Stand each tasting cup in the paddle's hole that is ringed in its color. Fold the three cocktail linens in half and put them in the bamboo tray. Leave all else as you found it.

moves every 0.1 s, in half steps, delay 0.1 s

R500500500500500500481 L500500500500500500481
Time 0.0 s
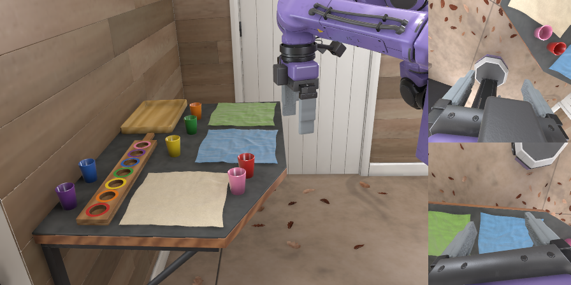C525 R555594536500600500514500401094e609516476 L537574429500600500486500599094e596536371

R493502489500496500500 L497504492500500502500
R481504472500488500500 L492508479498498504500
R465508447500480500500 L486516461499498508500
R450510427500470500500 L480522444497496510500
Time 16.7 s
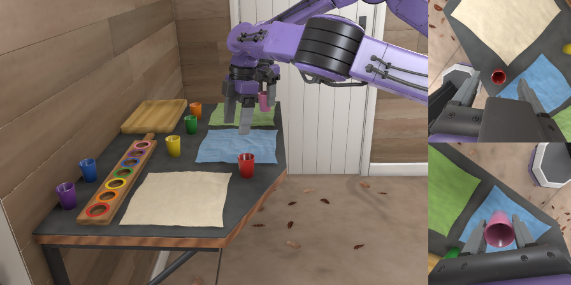C525 R534603545500600500560500420048e604514513 L507594475484599495456497590075e543531399

L518540516505464487500
L518548516507464489500
L518558518507464489500
L516562517507466491500
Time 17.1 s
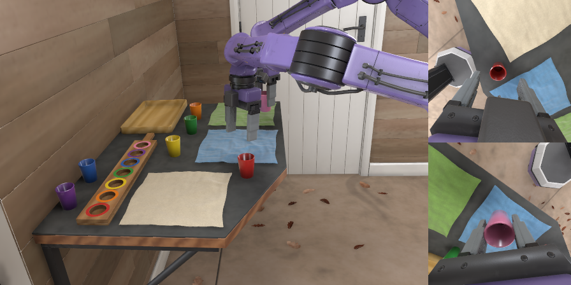C525 R534603545500600500560500420048e604514513 L510602478493600495437500578075e542535403

L512558515507470493500
L507546509508476495500
L505534506506482495500
L502518504504488498500
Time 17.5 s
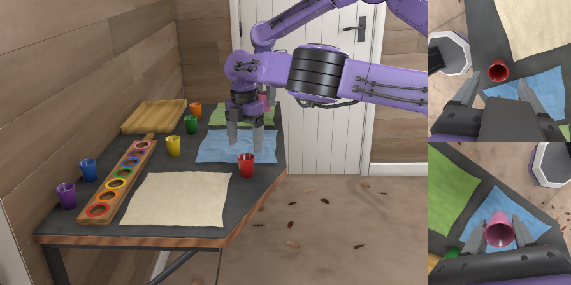C525 R533603545500600500560500420048e604514513 L513612481499600498423500564075e540542404

L502508502
hold
hold
hold
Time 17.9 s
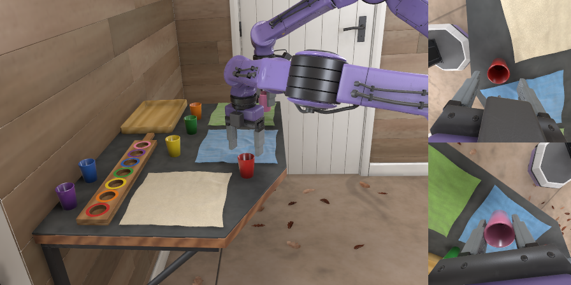C525 R534603545500600500560500420048e604514513 L513614481500600500420500560075e540544404

L500508498
L500520498
L500534498
L500542498500502500500
L500548498
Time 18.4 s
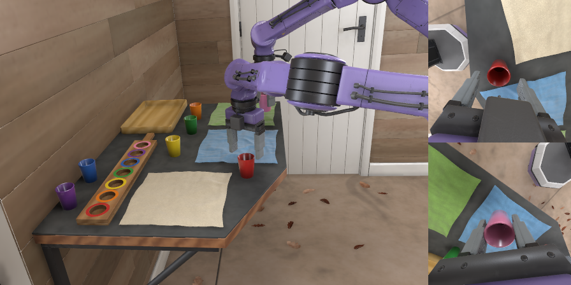C525 R534603545500600500560500420048e604514513 L513616481500600500420500560075e540545404

L500548498
L500540498
L500528498
L500514500
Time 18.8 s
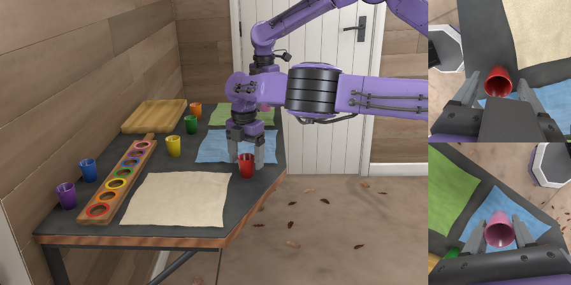C525 R534603545500600500560500420048e604514513 L513625481500600500421500561075e539549404

hold
hold
hold
L500500500500500500497
hold
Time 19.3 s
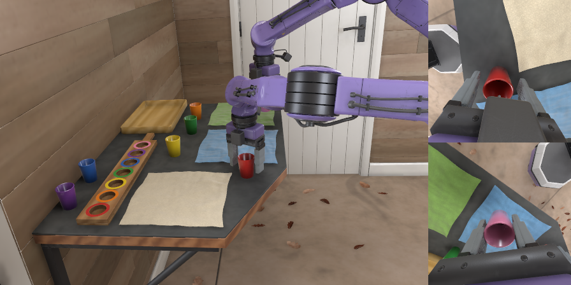C525 R534603545500600500560500420048e604514513 L513627481500600500421500561075e539550404

L500500500500500500497
hold
L502500500500500500497
hold
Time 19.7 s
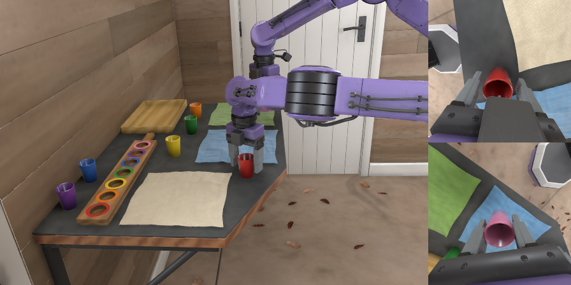C525 R534603545500600500560500420048e604514513 L513627481500600500421500561069e539550404

L502500498500500500497
L500500498
L500500500500500500497
hold
